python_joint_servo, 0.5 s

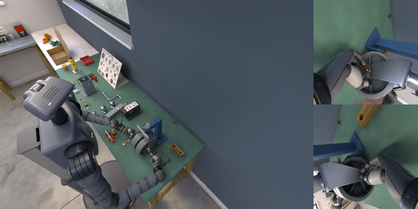R joints -2 19 2 90 79 -79 53, 423 -147 80, -18 98 0, 56 10 -82, 3, tips 15 38 125, 24 55 125, 6 56 125, -10 40 66, -22 39 59. L joints -8 31 -39 106 52 -17 104, 396 11 78, 26 -96 10, -57 -7 82, 14, tips 17 -26 107, 18 -65 107, 6 -44 68, -10 -41 61, -22 -40 55. Torso joints 798. Base. Camera 235 -603 1178, 32 57 -76, 86 -50 -2
right.servo_j([-0.040, 0.334, 0.034, 1.573, 1.381, -1.384, 0.927])
right.gripper.move(0.003)
right.move_thumb(0.015, 0.038, 0.125)
right.move_index(0.024, 0.055, 0.125)
right.move_middle(0.006, 0.056, 0.125)
right.move_ring(-0.010, 0.040, 0.066)
right.move_little(-0.022, 0.039, 0.059)
left.servo_j([-0.143, 0.539, -0.675, 1.853, 0.903, -0.304, 1.823])
left.gripper.move(0.014)
left.move_thumb(0.017, -0.026, 0.107)
left.move_index(0.018, -0.065, 0.107)
left.move_middle(0.006, -0.044, 0.068)
left.move_ring(-0.010, -0.041, 0.061)
left.move_little(-0.022, -0.040, 0.055)
torso.move(0.798)
base.move(0.000, 0.000, 0.000)

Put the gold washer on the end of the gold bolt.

right.servo_j([-0.041, 0.332, 0.032, 1.575, 1.379, -1.383, 0.928])
right.gripper.move(0.004)
right.move_index(0.024, 0.056, 0.125)
right.move_middle(0.006, 0.058, 0.126)
right.move_ring(-0.010, 0.041, 0.065)
left.servo_j([-0.145, 0.499, -0.666, 1.845, 0.870, -0.327, 1.828])
left.gripper.move(0.011)
left.move_thumb(0.018, -0.028, 0.106)
left.move_index(0.018, -0.063, 0.107)
left.move_little(-0.021, -0.040, 0.055)
